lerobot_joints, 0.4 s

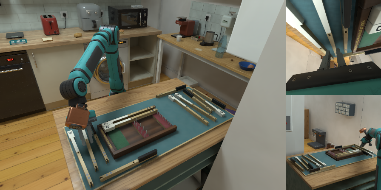R joints 28 10 93 25 50 -46, 805 -312 950, 57 7 -82, -12 99 0, 20. Camera 1342 -302 1520, -77 33 -55, 36 93 4
{"j1.pos": 27.9, "j2.pos": 10.4, "j3.pos": 92.5, "j4.pos": 25.2, "j5.pos": 50.1, "j6.pos": -46.5, "grip.pos": 18}

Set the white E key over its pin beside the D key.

{"j1.pos": 27.9, "j2.pos": 10.4, "j3.pos": 93.3, "j4.pos": 25.5, "j5.pos": 49.0, "j6.pos": -47.0, "grip.pos": 21}
